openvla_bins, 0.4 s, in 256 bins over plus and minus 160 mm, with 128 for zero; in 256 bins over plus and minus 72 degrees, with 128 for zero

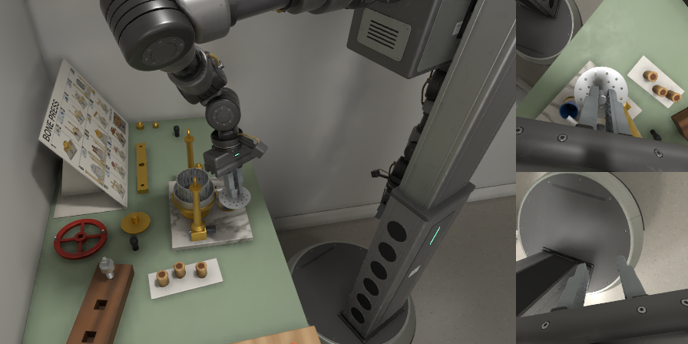R 465 154 1450, -26 79 55, 41 -43 81, 40. L -54 43 895, 8 83 55, -73 43 -54, 11. Base. Camera 1572, 6 -75 -66

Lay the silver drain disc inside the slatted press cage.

128 128 128 128 128 128 92 76 93 161 128 129 128 0 128 128 128
